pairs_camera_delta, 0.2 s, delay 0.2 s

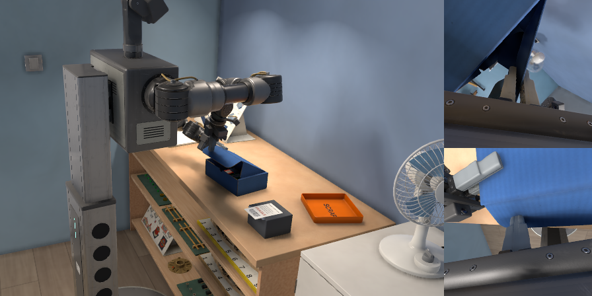R -45 0 1853, -20 81 55, 52 57 -64, 0. L 8 8 1923, 70 43 -57, 49 -87 -4, 8. Base. Camera 1629, 6 -93 -36

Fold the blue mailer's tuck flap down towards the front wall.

R: position x=+15 y=+20 z=+19 rotation rx=-0.1 ry=+0.1 rz=-0.1 grip=+1 | L: position x=+0 y=-2 z=-2 rotation rx=-0.8 ry=-0.1 rz=+0.0 grip=-1 | base forward=+0 left=+0 turn_left=+0.0
